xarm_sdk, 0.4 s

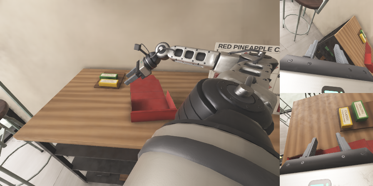R 389 -436 977, 65 41 -64, 53 -85 -1, 58. L 537 244 997, 56 -60 -57, -43 -80 41, 50. Base. Head -57 39. Camera 86 -72 1266, 42 -65 -63, -84 -54 0
right.set_servo_cartesian([389.5, -435.6, 976.8, -179.4, -49.9, 31.8])
right.set_gripper_position(447)
left.set_servo_cartesian([537.5, 243.6, 997.2, 144.2, -45.2, -1.2])
left.set_gripper_position(386)
base.move(0.0, 0.0, 0.0)
head.move(-57.3, 39.1)

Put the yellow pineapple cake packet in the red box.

right.set_servo_cartesian([485.5, -456.9, 967.7, -179.7, -49.9, 27.4])
right.set_gripper_position(516)
left.set_servo_cartesian([537.5, 243.6, 996.7, 144.1, -45.2, -1.2])
base.move(-0.1, 0.0, 0.0)
head.move(-57.2, 39.1)
